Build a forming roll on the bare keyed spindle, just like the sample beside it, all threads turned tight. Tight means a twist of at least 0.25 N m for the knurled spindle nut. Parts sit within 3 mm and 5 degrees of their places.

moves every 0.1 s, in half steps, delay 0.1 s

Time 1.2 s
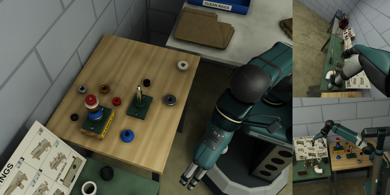C555 R531659307500600500431500428096t515488623i521606624m504606625e601653386

hold
Rm500498500
Ri498500500m500481499
Ri496500500m500456485
Ri495500500m501445462
Rm502459456
Ri498500500m502482469
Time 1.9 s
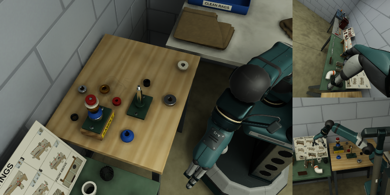C555 R531659307500600500431500428073t515488623i516605624m505548591e601653386

Rm501496487
Rm500499494
Rm500500495
hold
hold
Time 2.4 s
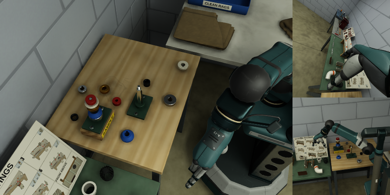C555 R531659307500600500431500428072t515488623i516605624m506544575e601653386

Re505486507
Re510476510
R502500501e511472512
Re511470512
Re513466513
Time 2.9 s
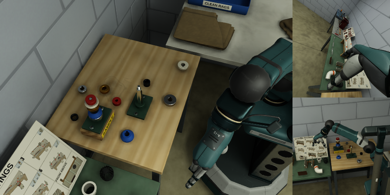C555 R531659307500600500431500428072t515488623i516605624m506544574e603647388

Re513462513
Re513460513
Re513458513
R500502500e511456512
Re511454512
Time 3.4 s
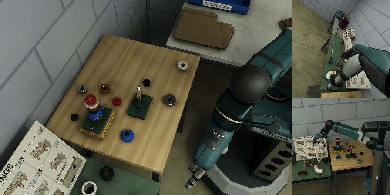C555 R531659307500600500431500428072t515488623i516605624m506544574e606637391

Re510454510
Re510452510
Re508452509
Re506452508
Re505454507
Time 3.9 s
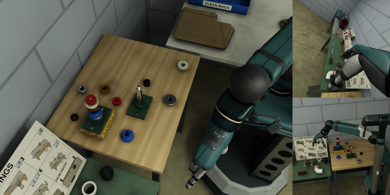C555 R531659307500600500431500428072t515488623i516605624m506544574e608624394

Re505454507
Re505456504
Re503456503
Re503456503
Re502456501
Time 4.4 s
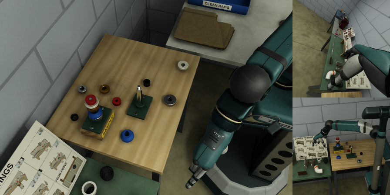C555 R531659307500600500431500428072t515488623i516605624m506544574e609612395

Re500458500
Re500460500
Re500460500
Re498460499
Re497460497
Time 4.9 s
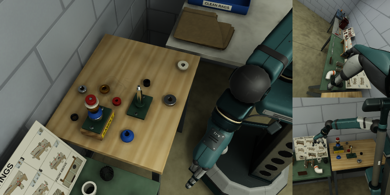C555 R531659307500600500431500428072t515488623i516605624m506544574e609601395

Re497460497
Re497460497
R499498502e495460496
Re495466496
Re497474497
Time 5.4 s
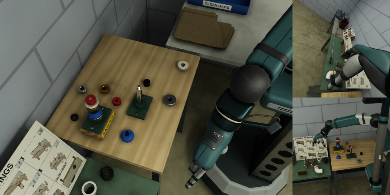C555 R531659307500600500431500428072t515488623i516605624m506544574e608590394

Re497478497
Re497482497
Re498484499
R502498501
Re498490499
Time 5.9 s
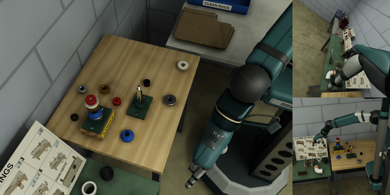C555 R531659307500600500431500428072t515488623i516605624m506544574e608586393

hold
hold
R500500500
hold
hold
R500506510t500504501i500496501
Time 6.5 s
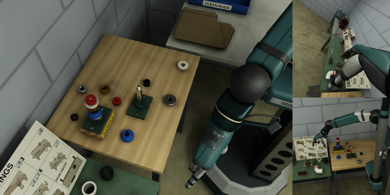C555 R531659307500600500431500428072t515488623i516605624m506544574e608585393

R498514524502502501500t500512501i499489501
R499528546502504501500t500512501i500488501
R498538563502504501500t500505501i500495501
R496550580503506503500t500516501i500484501m500500498
R495556591503508503500t500504500i500495500m500499500
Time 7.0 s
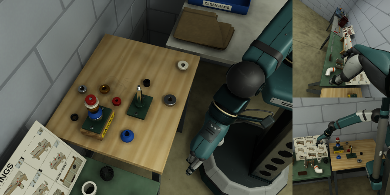C555 R531666318499600501429500430055t515499625i515594626m506544574e609582398

R492558597503510503500t500501499i500499499m500500501
R492558597503510503500t500498499i500501499m500500501
R494560599505510504500t500499500i500502500
R494558599505510504500i500501500
R494558599505512504500
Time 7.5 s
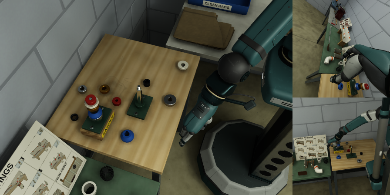C555 R530682344496600504423500436047t515504625i515588625m506544574e611580406

R491558599506512502500
R491560599506514502500
R491558599503514503500
R493560600505514504500
R493560600506514502500
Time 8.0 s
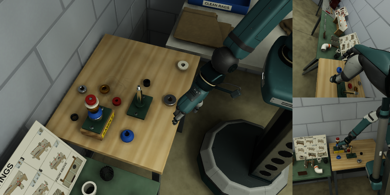C555 R528699369494600508416499446047t515504625i515589625m506544574e606581409

R493560600504516501500
R493560600504518501500
R493560600504518501500
R493562600506516502500
R492564597506516502500
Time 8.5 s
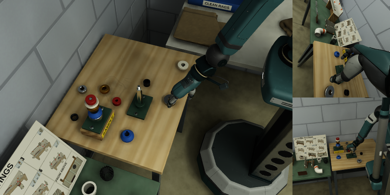C555 R526715395495599513408500460047t515504625i515589625m506544574e594586414

R492564595505516504500
R494562583504514501500
R495554569504512501500
R497538547503508503500
R497524529502504501500
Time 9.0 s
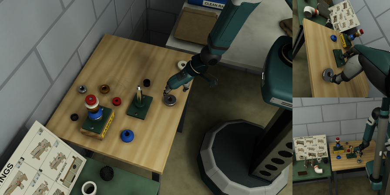C555 R525731416495598517404500472047t515504625i515589625m506544574e580595420

R499512514
R499506507500502500500
hold
hold
hold
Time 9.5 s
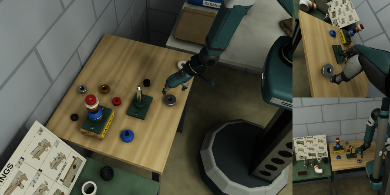C555 R524734419495598517403500474047t515504625i515589625m506544574e578597421

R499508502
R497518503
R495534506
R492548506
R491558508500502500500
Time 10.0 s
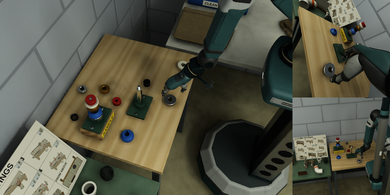C555 R523741420495598518403500474047t515504625i515589625m506544574e573602422

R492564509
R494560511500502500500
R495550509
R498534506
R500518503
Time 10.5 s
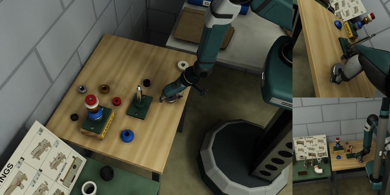C555 R522755422496598518403501476047t515504625i515589625m506544574e563615423

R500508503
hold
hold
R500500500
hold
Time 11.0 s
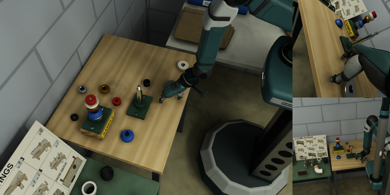C555 R522756422496598518403500476047t515504625i515589625m506544574e562616423

hold
R502486501500500500500
R503470505502498501500
R508452519504500501500
R510442535506500502500
R512448549506504502500
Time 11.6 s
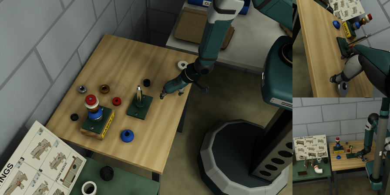C555 R523747426495598521403500476047t515504625i515589625m506544574e568608425

R511464556507506501500
R509486546
R506502531503504500500
R502506517502502501500
R500502510
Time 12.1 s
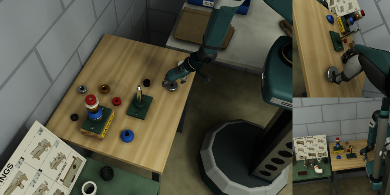C555 R525743436495597525402500479047t515504625i515589625m506544574e571604430

hold
R500500503500500500500
hold
hold
R501506506500502500500
R501514511
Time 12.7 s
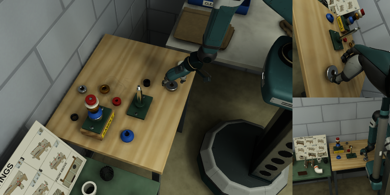C555 R525743437495597525402500480047t515504625i515589625m506544574e571605431

R500528518500504500500
R499540523502504501500
R499546523502504501500
R499544520500504500500
R499532514
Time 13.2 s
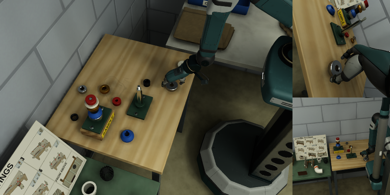C555 R525754442496596526401500484047t515504625i515589625m506544574e565614435

R499518507
R500508503500500500500
R502504501
hold
hold
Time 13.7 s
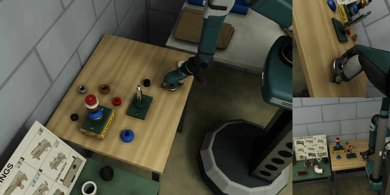C555 R525756443496596526401500484047t515504625i515589625m506544574e563617436

R500500500t500503500i500495500
hold
Ri500495500
Rt500502500i500495500
Rt500502500i500495500
Rt500502500i500495500
Rt500502500i499500500
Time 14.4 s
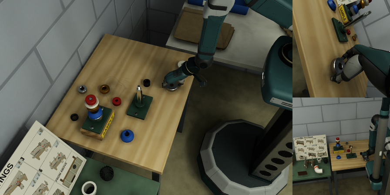C555 R525756443496596526401500484040t516508625i515581625m506544574e563617436

Rt500502500i500501500
Rt500503500
hold
Rt500503500
Rt500499500i500499500
Rt500503500i500495500m500500499
Rt500504500i500494500m500500497
hold
Rt500505499i501495499m500500497
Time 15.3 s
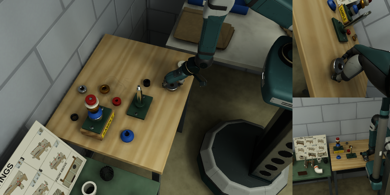C555 R525756443496596526401500484036t515511625i515580626m506544572e563617436

Rt500506499m500500497
R499500502496506499500m500500497
R497498503488516498500i500495500m500500497
R499498504479530501500
R499498507470542501500
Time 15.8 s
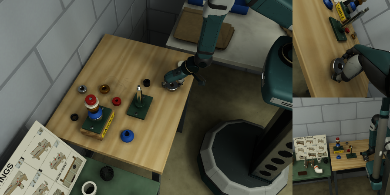C555 R525756443499598518400499496035t515511624i515580625m506544568e564616437

R501498508461556504500
R502500510457564508500
R505500509456566513500
R505500509458564520500
R506502508461558525500
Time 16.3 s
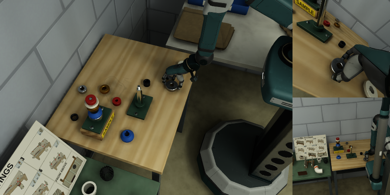C555 R525756444488597481414500551035t515512624i515580625m506544567e564618441

R508504506464552528500
R509504505467544527500
R509504505474534525500
R505502504483522520500
R503502503490512512500
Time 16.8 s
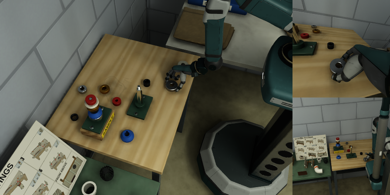C555 R525756444457584466438500578035t515512624i515580625m506544567e560626444

R502502501495506506500t502505500m500500499
hold
R500500500
hold
Rt500504500i500496500
R500498500t500501500i500499500
Rt500499500i500501500
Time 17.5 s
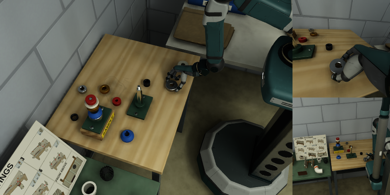C555 R525757444454582465440500580035t516511624i515580625m506544566e560628444

R500498500504496495500t500497500i500503500
R498500499508490491500t500495500i500505500
R496498499514482483500t500495500i500507500m500500504
R494496498521472478500t500497500i500505500m500500506
R493496496529462474500t500499500m500500506
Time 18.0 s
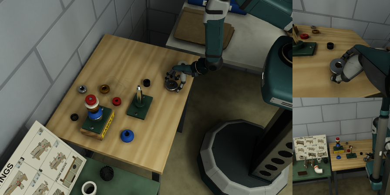C555 R525757444465588468432500573044t516506624i515586626m506543569e562623443

R491498495534452471500m500500504
R492498494540444473500
R494498492542438478500t499501500
R495498491545434483500
R498498490546434488500
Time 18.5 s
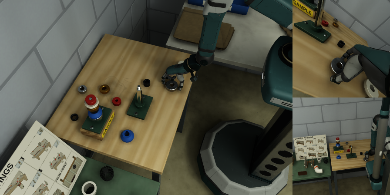C555 R525757444497600494405499532044t515506624i515587626m506543574e564617439

R499500492541440495500
R499500492535450498500
R501500493526466500500
R503502497514480501500
R501502498507490501500
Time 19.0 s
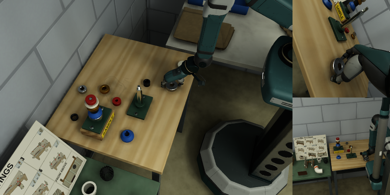C555 R524756443496597525401500487044t515506624i515587626m506543574e563617436

hold
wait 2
Rt500505500i500496500
hold
Ri500496500
Rt500504500i500496500
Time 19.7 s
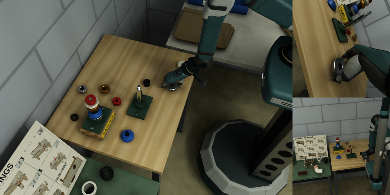C555 R524756443496596527401500484038t515510624i515584626m506543574e563617436

Rt500504500i500495500
Rt500499500i500495500
Rt500499500i500499500
Rt500504500i500496500m500500499
R500500500497504500500i501495500m500500497
R500498503493510499500t501506500
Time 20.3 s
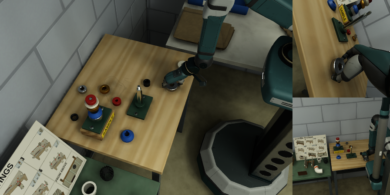C555 R524756443496597526401500485035t515511624i515580626m506544573e563617436

R499498504484522497500t501506500i501494500m500500497
R499498504474536500500i500494499m500500497
R499500507465550502500m500500497
R501500511458560507500m500500497
R502500510457564511500
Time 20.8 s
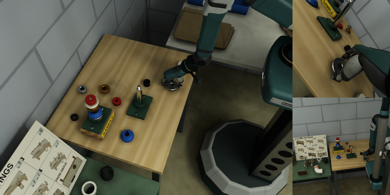C555 R524756444499600500402499522035t515512625i515579625m506544568e564616439

R505500509456566516500
R506502508458562522500
R509502508461556528500
R509502505466548529500
R509504505470540527500
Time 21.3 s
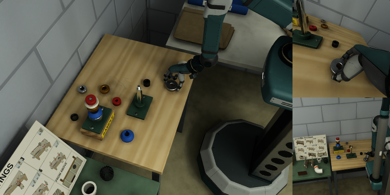C555 R525756444470591470428500570035t515512625i515579625m506544567e562622443

R506504505479528522500
R505502504487516515500
R502502501492508509500
hold
R500500500
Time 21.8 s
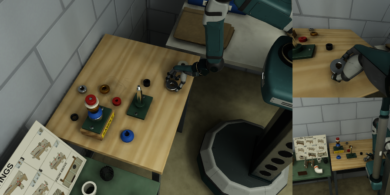C555 R525757444454582465440500580034t515512625i515579625m506544567e560628444

R500500500500500500500
hold
Rt501512499i501489499
Rt502522497i502480497
R498494499t502528495i502474495m500501498
R497482497
R488462493500498500500t502529494i503473494m500501497
R479440485502494501500
R469420477500492500500
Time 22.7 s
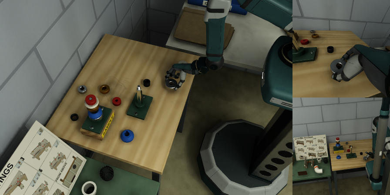C555 R523749443455582465438500578033t515513624i514578625m506545564e563620442

R460408470500490500500
R451404465500490500500
R447408461500488500500
R440412456500488500500
R436418452499488502500
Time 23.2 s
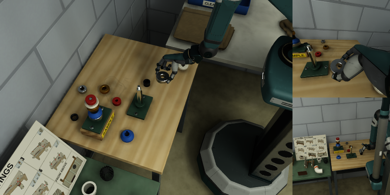C555 R510725433459582460430500572033t515513625i515578625m506545563e576599432

R433428450499488502500
R428442446500486500500
R430464447500488500500
R437488453499490502500
R454504465499492502500
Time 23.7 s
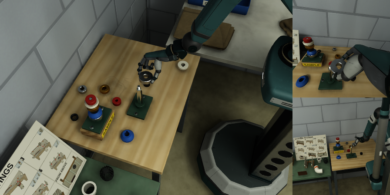C555 R491713420464582456423500564033t515513625i515578625m506545563e579596425

R472512477
R488510490
R495506496
R498502499
hold
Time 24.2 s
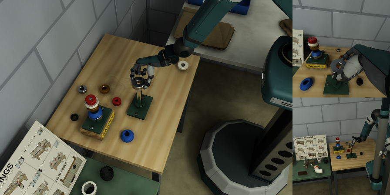C555 R487716417464582455422500562033t515513625i515578625m506545563e576599424

hold
hold
R500504500
R500510500
R500520500
R500526500
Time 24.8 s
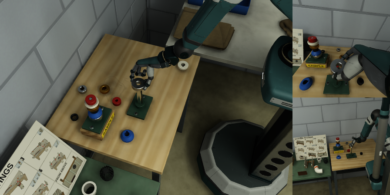C555 R487718416464582455422500562033t515513625i515578625m506545563e574601424

R502532501
R502536501
R502544501
R500556500
R500570500
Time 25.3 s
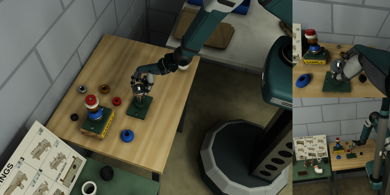C555 R487730416464582455422500562033t515513625i515578625m506545563e567609424

R502576501
R500572503
R500560503
R502538501
R502518501
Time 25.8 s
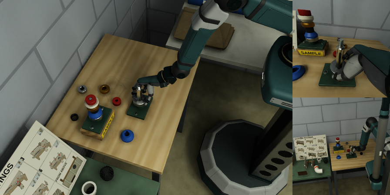C555 R487747416464582455422500562033t515513625i515578625m506545563e559623424

hold
R502500501
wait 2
R500500500t501515498i501486498
Rt499500500i499500500
R500498500t500498500i500502500
R500496500501498498500t500497500i500504500
R503488503503498497500t500492500i500510500m500499503
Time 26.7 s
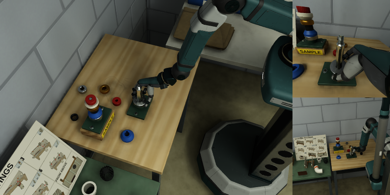C555 R487748417464582455422500562037t515510625i515580626m506545563e559623424

R505476504505496497500t500491500i500510500m500499506
R508452509509492495500t500495500m500499507
R511428512513490490500t501500500i501502500m500500506
R512404510516486487500m500500505
R512394505520480485500
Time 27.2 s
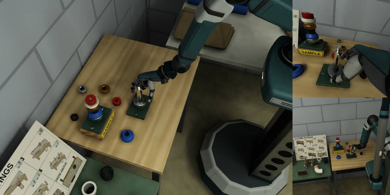C555 R489736419472587460418500557048t515503625i515590626m506544571e567609425

R505396491521474487500t500501500
R499408473523468488500m500500501
R486434447525462489500
R479464425523456491500
R469502412524454493500
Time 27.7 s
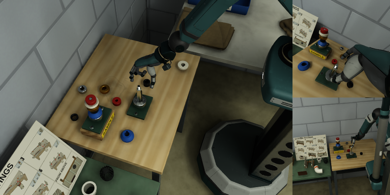C555 R490713412491596475405499531047t515504625i515590626m506543574e579596420

R464534405524452496500
R464554405524450499500
R466566410526452500500
R469576415523452503500
R471580422523454506500
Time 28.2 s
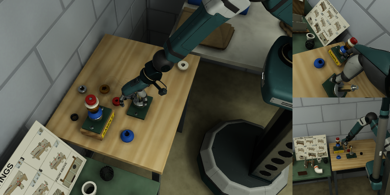C555 R481725389501600497401500486047t515504625i515590626m506543574e567611409

R474576434521460507500
R480568449516468508500
R488550467511478506500
R494530482506488505500
R498514490503494503500
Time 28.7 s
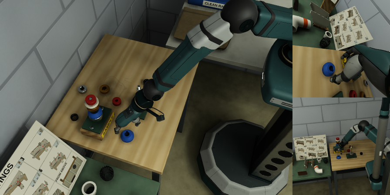C555 R475742376495599512410501457047t515504625i515590626m506543574e561625402

R498508496502498501500
hold
R500500500
hold
hold
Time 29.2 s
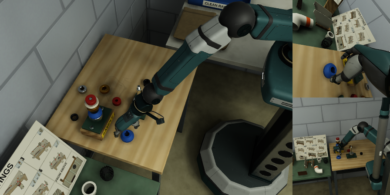C555 R475743375494599513411500455047t515504625i515590626m506543574e560626401

R499508502
R500516503
R499530504
R498540506
R498546509
